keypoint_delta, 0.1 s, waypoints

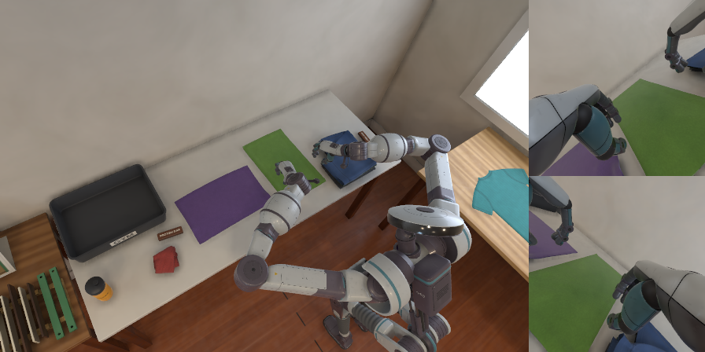R 416 1409 1045, -16 98 14, -73 -21 64, 34, tips 22 31 153, 30 85 154, 5 85 155. L 214 1404 910, -9 97 21, 36 22 -91, 34, tips 22 -30 153, 30 -86 155, 6 -85 154. Base. Camera 1546, 7 84 54, 100 -8 0

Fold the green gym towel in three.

R479490532504500495504503496t500500500i500501501m500501500 L480490533501501492501504493t500500500i500500500 B500500500
